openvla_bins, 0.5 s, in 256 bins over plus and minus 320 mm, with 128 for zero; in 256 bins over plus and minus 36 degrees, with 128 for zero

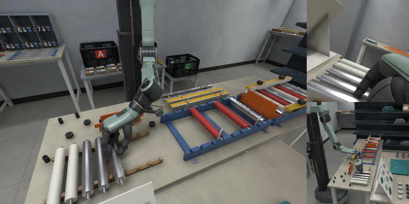R -140 179 495, -15 97 18, -87 -5 -48, 12, tips 20 34 148, 22 78 150, 8 52 81, -13 49 72. Base. Camera 487, 2 -81 -59

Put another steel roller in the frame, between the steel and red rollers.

152 108 125 130 129 121 0 128 128 128 128 128 128 128 128 127 128 128 127 128 128 128
